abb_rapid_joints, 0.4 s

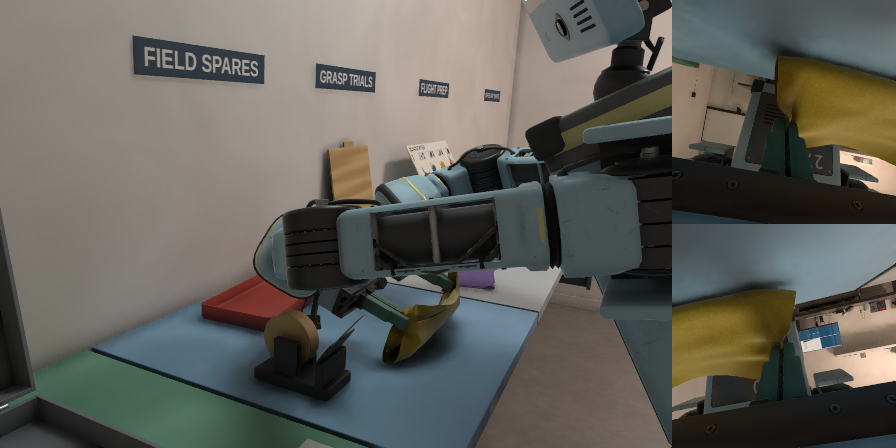R joints 114 22 -111 74 -35 113 -128, 383 -148 871, -94 0 -34, 0 -100 0, 2. L joints 107 13 -101 67 144 -114 60, 384 73 872, -95 -1 -33, 1 -100 1, 2. Torso joints 377. Base. Camera 77 844 1199, 48 -85 -21, -87 -49 4
T_ROB_R: MoveAbsJ [113.5,22.5,-111.3,74.4,-34.6,112.6,-127.8], vmax, fine, tool0;
T_ROB_R: g_MoveTo 2.0;
T_ROB_L: MoveAbsJ [107.3,13.5,-101.2,67.2,143.9,-113.6,60.1], vmax, fine, tool0;
T_ROB_L: g_MoveTo 1.9;
Set_torso [377.0];
Set_base [0.0,0.0,0.0];

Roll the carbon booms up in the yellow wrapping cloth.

T_ROB_R: MoveAbsJ [113.6,18.2,-111.3,63.6,-41.3,112.9,-134.4], vmax, fine, tool0;
T_ROB_R: g_MoveTo 0.0;
T_ROB_L: MoveAbsJ [112.5,7.1,-111.5,54.6,143.2,-112.4,47.9], vmax, fine, tool0;
T_ROB_L: g_MoveTo 0.0;
Set_base [0.1,0.0,0.0];
